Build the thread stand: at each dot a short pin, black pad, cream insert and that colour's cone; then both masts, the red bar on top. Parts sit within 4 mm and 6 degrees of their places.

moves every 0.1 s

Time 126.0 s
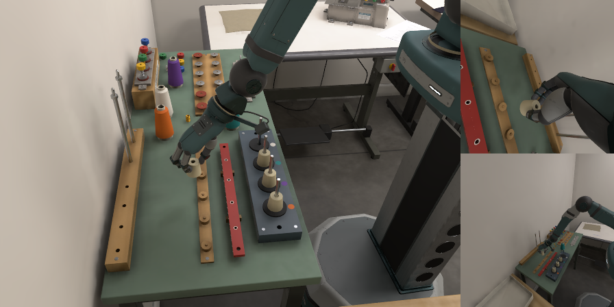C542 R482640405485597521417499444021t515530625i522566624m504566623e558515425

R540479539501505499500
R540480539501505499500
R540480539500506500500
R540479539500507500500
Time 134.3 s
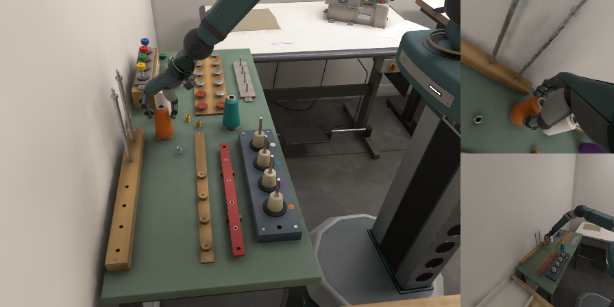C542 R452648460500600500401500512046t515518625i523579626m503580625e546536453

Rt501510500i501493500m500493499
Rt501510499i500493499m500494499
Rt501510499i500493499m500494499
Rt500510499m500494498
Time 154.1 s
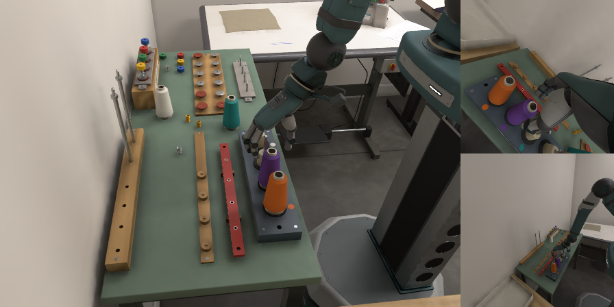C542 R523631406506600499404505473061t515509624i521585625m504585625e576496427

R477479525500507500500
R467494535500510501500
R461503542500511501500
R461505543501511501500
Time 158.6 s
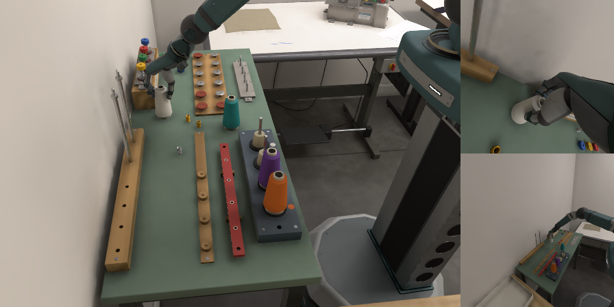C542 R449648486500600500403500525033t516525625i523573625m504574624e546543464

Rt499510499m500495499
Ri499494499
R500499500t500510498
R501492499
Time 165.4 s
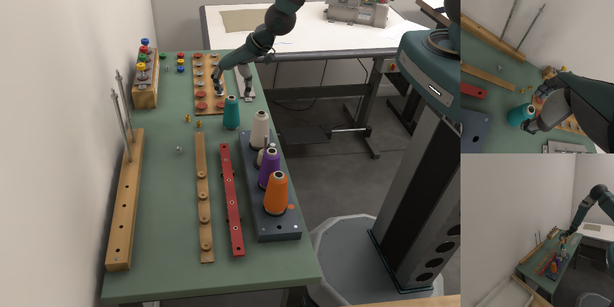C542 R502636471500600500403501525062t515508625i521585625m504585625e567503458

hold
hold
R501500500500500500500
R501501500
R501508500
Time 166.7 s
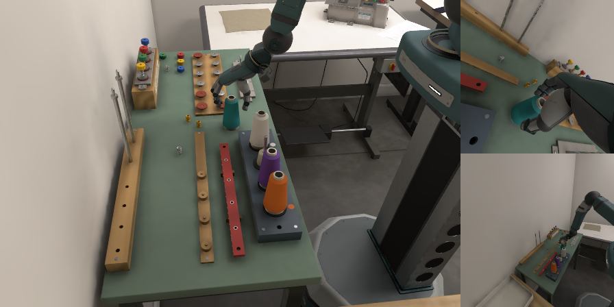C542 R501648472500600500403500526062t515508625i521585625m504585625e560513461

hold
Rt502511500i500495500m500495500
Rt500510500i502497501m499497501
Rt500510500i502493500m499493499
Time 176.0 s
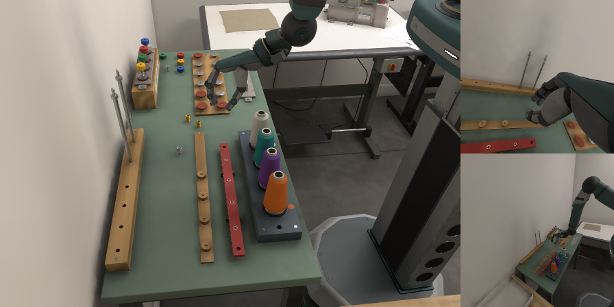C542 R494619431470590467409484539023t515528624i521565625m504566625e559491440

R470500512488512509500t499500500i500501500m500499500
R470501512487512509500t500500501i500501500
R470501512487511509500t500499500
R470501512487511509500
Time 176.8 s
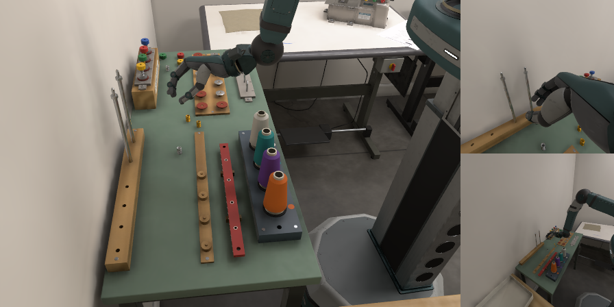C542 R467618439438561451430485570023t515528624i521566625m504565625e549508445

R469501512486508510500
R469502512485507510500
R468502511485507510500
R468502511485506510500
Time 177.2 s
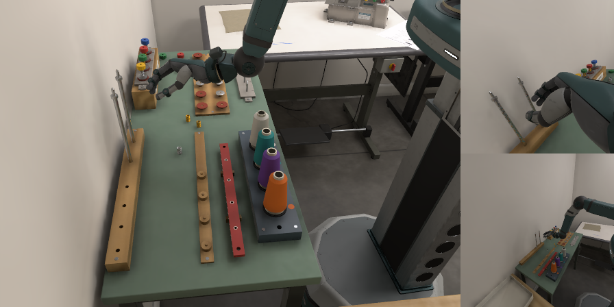C542 R453618443426541447439492579023t515528624i521566625m504565625e545519447

R469501511485505510500
R472502511486505509500
R479502509490503507500
R486501507493502504500
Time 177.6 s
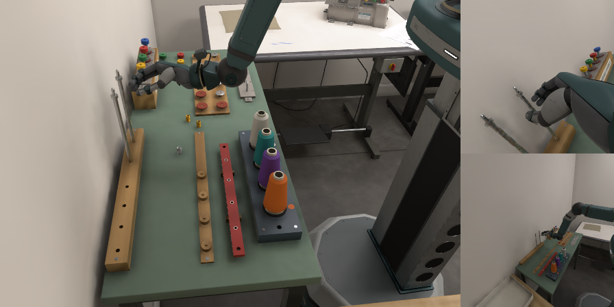C542 R443618446419523445444499583023t515528624i521566625m504565625e542531448

R493500504497501502500
hold
R501500501
R501500501500500500500
R499500500
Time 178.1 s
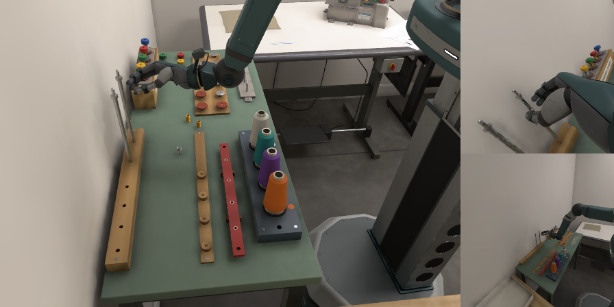C542 R442618447419521446444500583023t515528624i521566625m504565625e542532449

R492500499
R485500497
R483500496500499500500
R484500497
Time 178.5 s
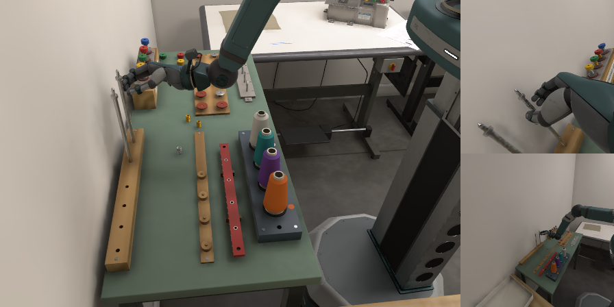C542 R437618446419521445444500583023t515528624i521566625m504565625e542535448

R491499499
R496499500
hold
hold
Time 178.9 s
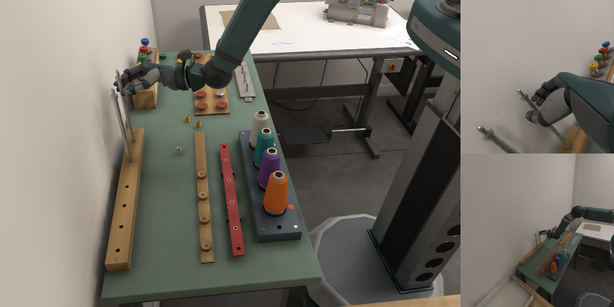C542 R434618445419521445444500583023t515528624i521566625m504565625e541537448

Rt500502500i501498500m500498500
Rt500504500i501495499m500495498
Rt500504500
Rt500505500i500495499m500495498
Rt500505500i500495499m500496498
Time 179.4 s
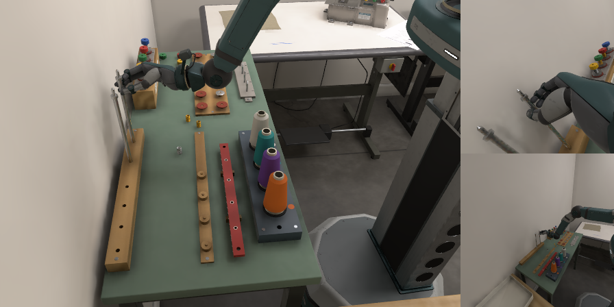C542 R434618445419521445444500583012t515533624i522560624m504560623e541537448

Rt501505500i500495499m500496498
Rt501506499i499495498m500496498
Rt501507498i499495498m500496498
Rt500508498m500496498
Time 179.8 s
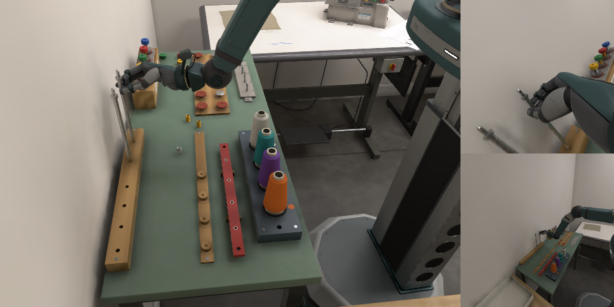C542 R434618445419521445444500583006t516536624i521557623m504556621e541537448

Rm500496498
hold
hold
R500492500
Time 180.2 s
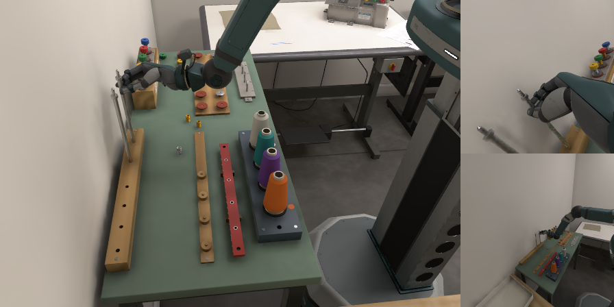C542 R434618445419521445444500583005t515536624i521556623m504555621e541537448

R501483500
R501476500
R503475498
R510476489500498500500
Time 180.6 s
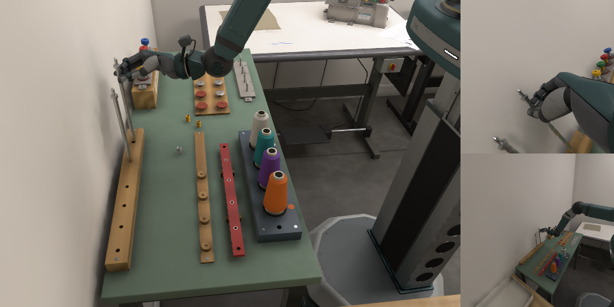C542 R435609445419521445443500582005t515536624i521556623m504555621e542529448

R519479479500497500500
R529486468500495500500
R535492462500494499500
R538496458500493499500
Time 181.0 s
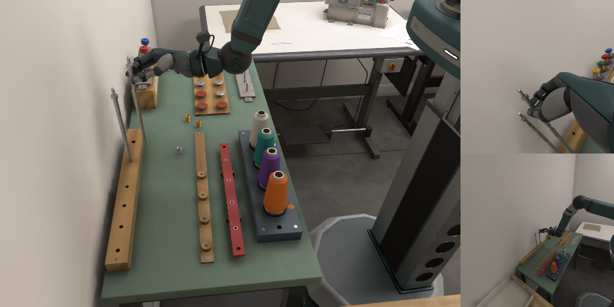C542 R447604432423522439438500578005t515535624i521556623m504555621e545517443

R539497457500493499500
R539498456500492500500
R539497456500492500500
R539497456500491500500
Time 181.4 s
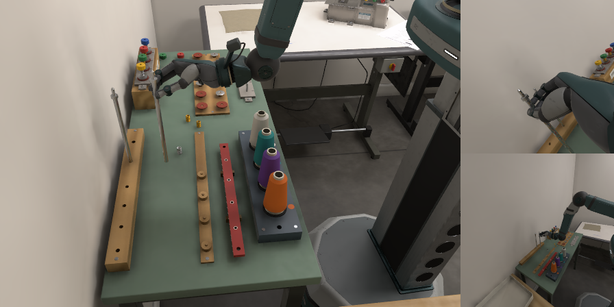C542 R464602415430522432430501572005t515535624i521556623m504555621e548511435

R539497456500491499500
R540497456500491499500
R540498457500491499500
R542498459500490500500
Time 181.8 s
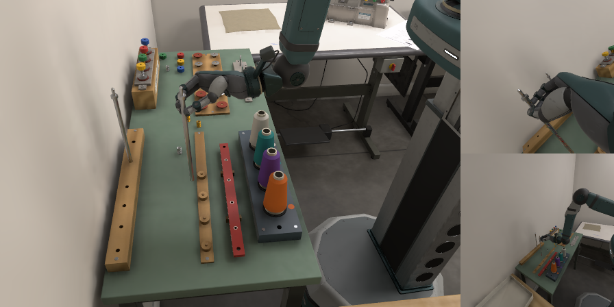C542 R480602398440523424422501562005t515535624i521556623m504555621e551506426

R544498462500491500500
R548498466499491500500
R550499469499491499500
R552500473500491499500
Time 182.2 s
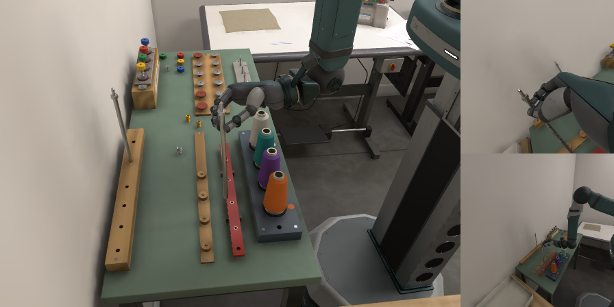C542 R500601385450524417415502552005t515535624i521556623m504555621e556503417

R552500476501491499500
R552500478500491500500
R550502479500491500500
R542507482500492500500
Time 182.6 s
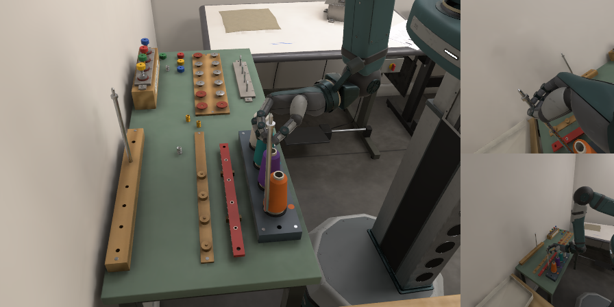C542 R521602377460525412409502541005t515535624i521556623m504555621e559503409

R532512486500493500500
R519514492
R509514496
R503513498
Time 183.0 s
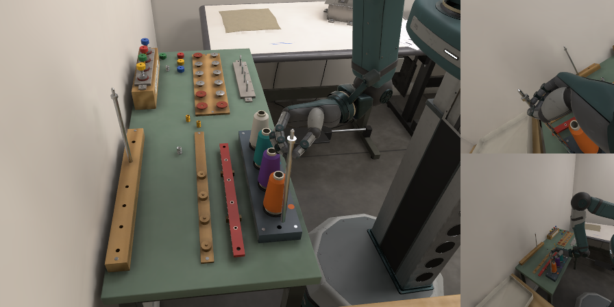C542 R528607374465524410407502537005t515535624i521556623m504555621e559509403

R501511499
R500506500500500500500
R500502500
hold
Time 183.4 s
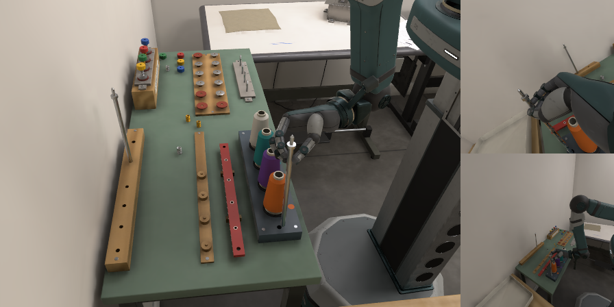C542 R528610374465524410407502537005t515535624i521556623m504555621e558513402

hold
R500500500
R500501500500500501500
R500501500500500502500
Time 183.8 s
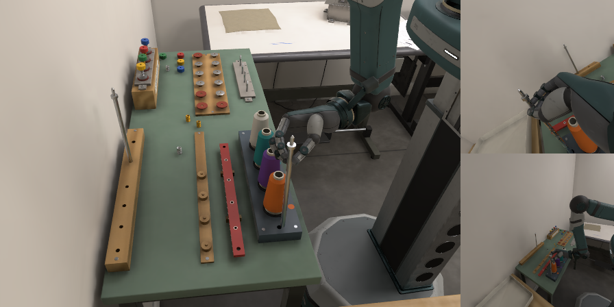C542 R528610374465524410407501537005t515535624i521556623m504555621e558513402

R500501500
R500502500501500501500
R500502500501500502500
hold
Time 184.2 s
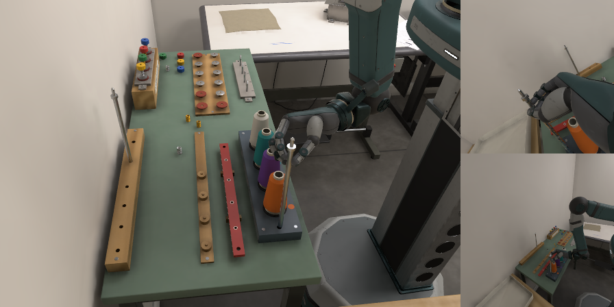C542 R528611374465524410407499536005t515535624i521556623m504555621e557515402

hold
hold
R500500501
R499501501
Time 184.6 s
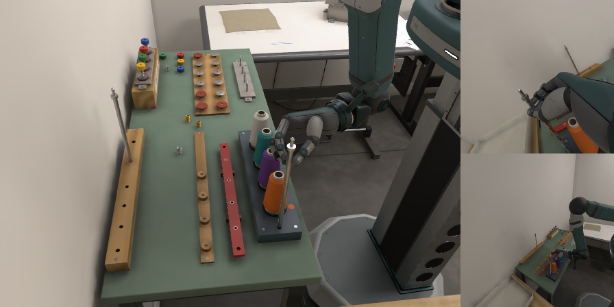C542 R528611374464524410407499536005t515535624i521556623m504555621e557515402

R499502500
R499502500
R500502500
R500502500
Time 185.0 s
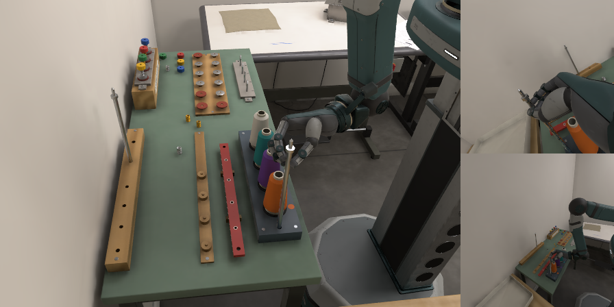C542 R528612374464524410407499536005t515535624i521556623m504555621e557516402

R500502500
hold
hold
hold
R501502501
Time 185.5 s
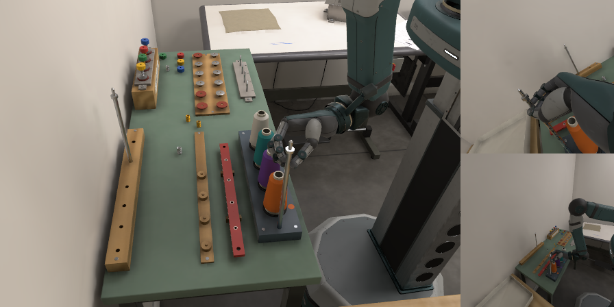C542 R528612374464524410407499536005t515535624i521556623m504555621e557517402

R501506501
R501509500
R501509500
R501510500
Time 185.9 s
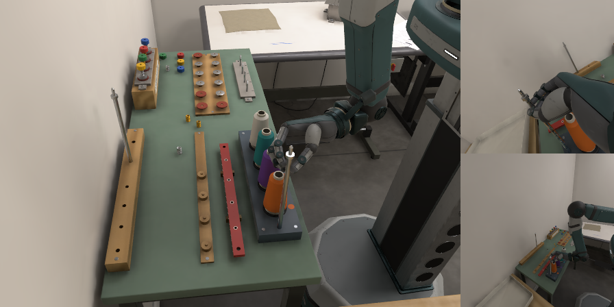C542 R528616374464524410407499536005t515535624i521556623m504555621e556520401

R501509501
R500506501
hold
R500500500
hold
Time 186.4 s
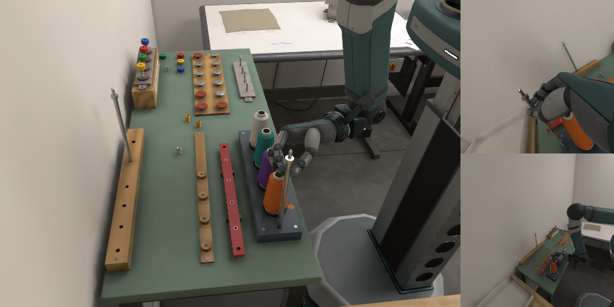C542 R528618374464524410407499536005t515535624i521556623m504555621e555523401

Rt500506498i500497499m500498499
Rt500502500i500499500m500499500
Rt500499500i500501500m500501500
Rt500497500i500503500m500503500
Rt500495499i500505500m500505500
hold
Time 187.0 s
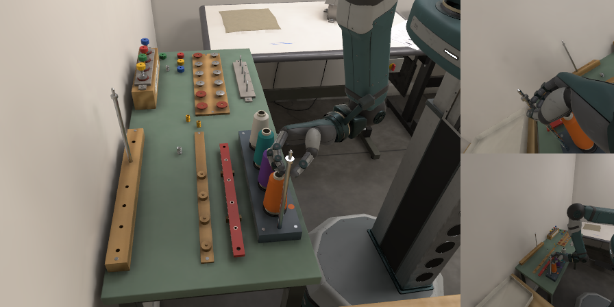C542 R528618374464524410407499536013t515531624i521560623m504559621e555523401

Rt500495500i500503501m500503502
Ri500503501m500504503
Ri500503501m500504503
R500500503m500504502
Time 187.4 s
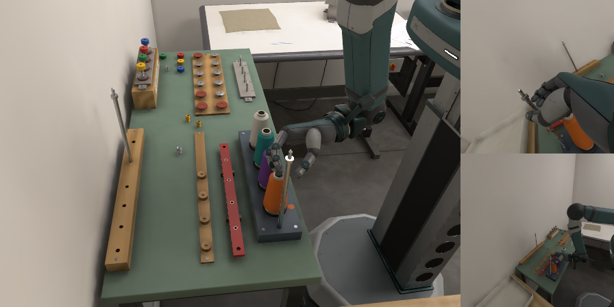C542 R528618374464524410407499536021t515528624i521564625m504563624e555523401

R502500510500502500500i500502501
R501500520500504500500m500502501
R494500528500507500500
R483500532499509500500
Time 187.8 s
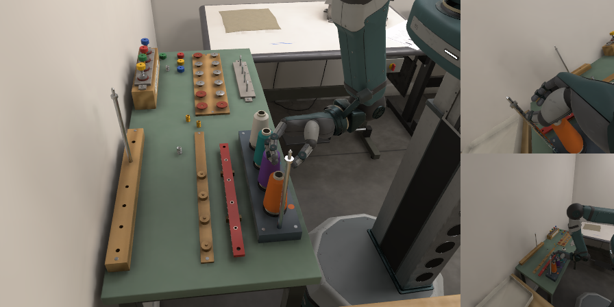C542 R527618383458524412410499543023t515527624i521566625m504566625e553524405

R469500532499511500500
R459500530499511500500
R453500528500510500500
R451500528500510500500
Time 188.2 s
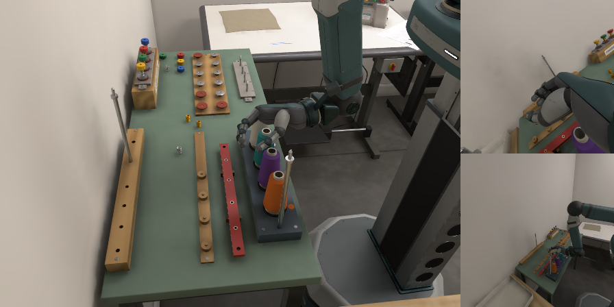C542 R509618395446523419417499556023t515527624i521566625m504566625e548522416

R450499528500509500500
R450500528500509500500
R450500528499508500500
R450500528499508500500
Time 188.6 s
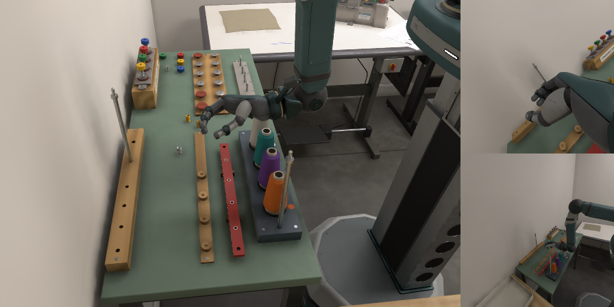C542 R488618406436522426424500565023t515527624i521566625m504566625e546521425

R451500529500508500500
R451500529500507500500
R451500529500507500500
R450500528500506500500
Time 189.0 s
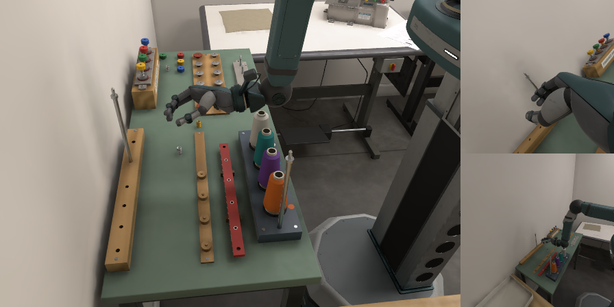C542 R467618417430521432431500572023t515527624i521566625m504566625e544523433

R450500528500506500500
R452500526500505500500
R456499522500504500500
R461500516500503500500
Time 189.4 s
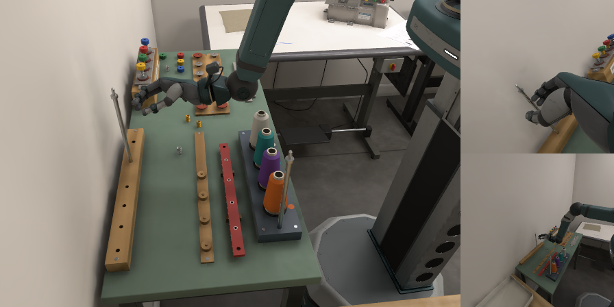C542 R448618426425521437435500576023t515527624i521566625m504566625e542529439

R467500507
R474501501
R480500497
R485500497500500500500
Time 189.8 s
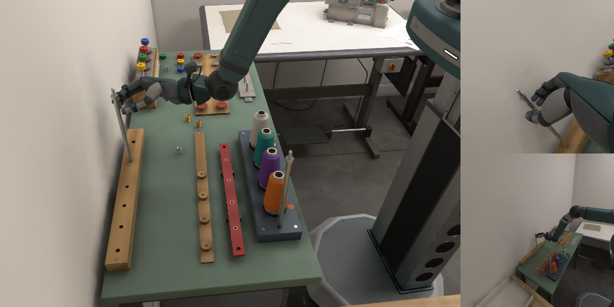C542 R437618426425521437435500576023t515527624i521566625m504566625e542534439

R492500498
hold
R500499500500500500500
hold
Rt500502500i500498500m500498500
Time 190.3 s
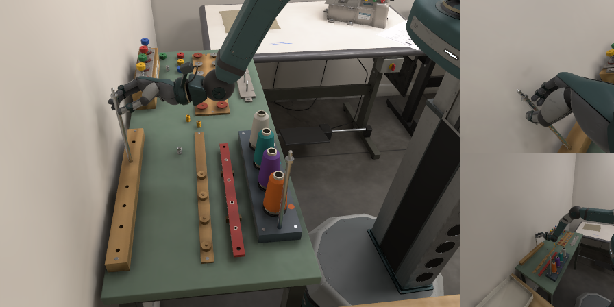C542 R436618425425520437435500576023t515527624i521566625m504566625e541536439

Rt500505500i501495499m500495498
hold
Rt501506499i500495498m500495498
Rt501506499i499495498m500496498
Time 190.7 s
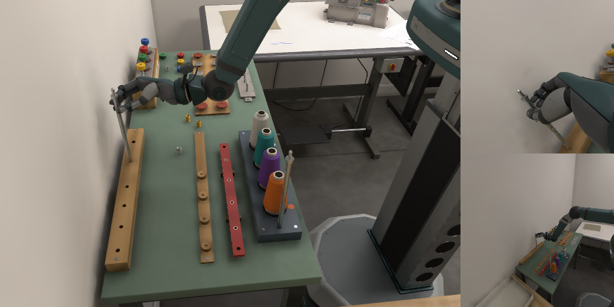C542 R436618425425520437435500576011t515533624i522560624m504560623e541536439

Rt501506499i499495498m501496498
Rt501505499i500495498m501496498
Rt500505499m500496498
Rt500506499m500496498
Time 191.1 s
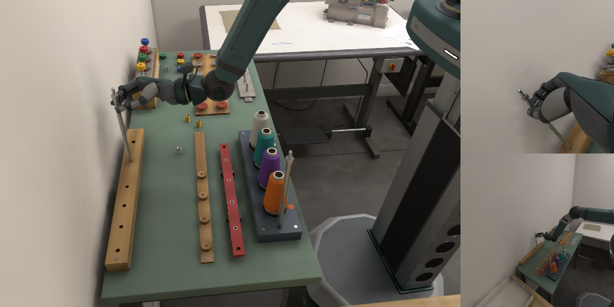C542 R436618425425521437435500576006t516536624i522557623m504556621e541536439

Rm500496498
Rt499508498m500496498
hold
hold
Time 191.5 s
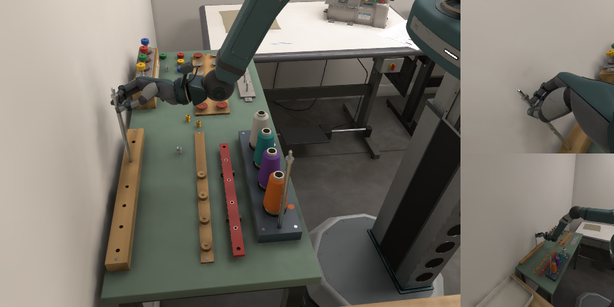C542 R436618425425520437435500576005t515536624i522557623m504556621e541536439

R500492500
R500483500
R501475501
R505473502
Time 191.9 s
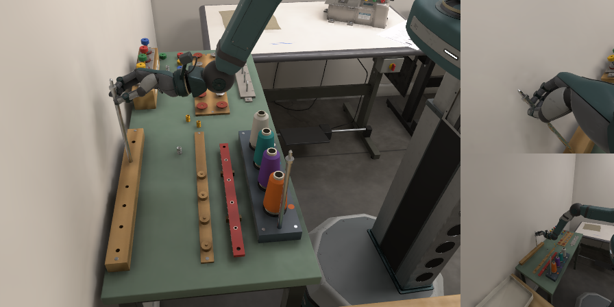C542 R437611426425521437435500576005t515536624i522557623m504556621e542530439

R516476506500501500500
R529480510500501499500
R543487515500502499500
R552493517500503499500
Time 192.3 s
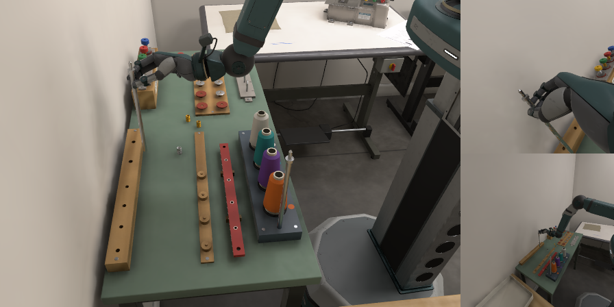C542 R450604431424522439437500578005t514536624i522557623m504556621e545517441

R555497518500503499500
R555497518500503500500
R556497519500504500500
R557497519500504499500
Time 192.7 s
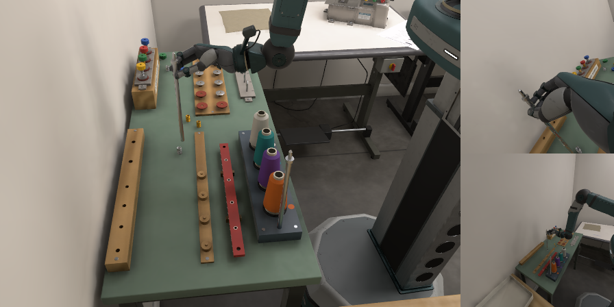C542 R473603439421523443441501581005t514536624i522557623m504555621e549508445

R556498518500504499500
R556498518500504500500
R556498519499505500500
R556498519499505499500
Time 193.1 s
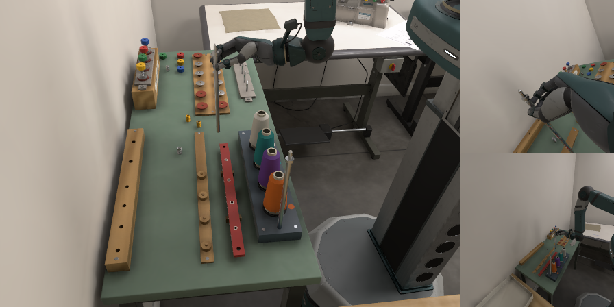C542 R496602447418523448447502585005t514536624i522557623m504555621e551504450

R556498519500506499500
R554499517500506500500
R546505515500506500500
R535510512499505500500
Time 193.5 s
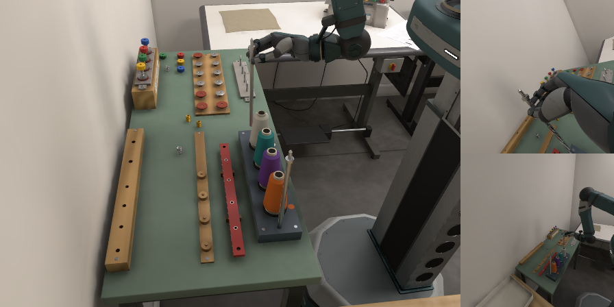C542 R516602454414524455454502589005t514536624i522557623m504555621e551506456

R520514507
R509515503500501500500
R503514501
R501511500500500500500
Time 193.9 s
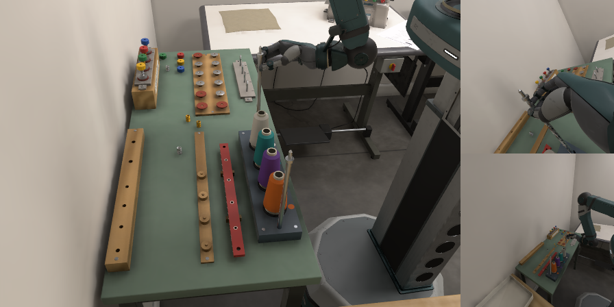C542 R520608456413524457456502590005t514536624i522557623m504555621e548514459

hold
R500502500
hold
hold
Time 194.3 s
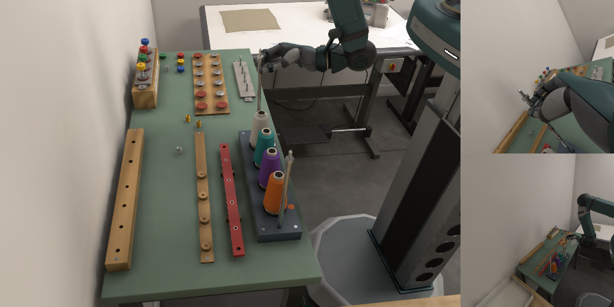C542 R520609456413524457456503590005t514536624i522557623m504555621e547516459

R500500500
R500501500501500501500
R500502500
R500502500501500501500
